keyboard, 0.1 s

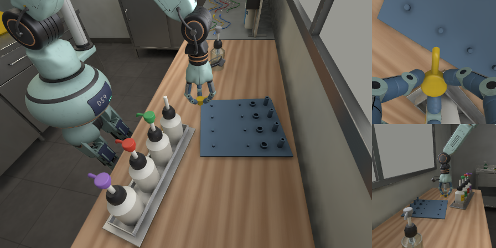R 10 429 519, -1 100 1, -1 1 -100, 25, tips 0 -21 147, 18 10 146, -17 10 146. Base. Camera 556, -7 73 68, 100 10 0

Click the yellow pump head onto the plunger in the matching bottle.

> a4 r6 s3 q6 x15 middle -1 0 0
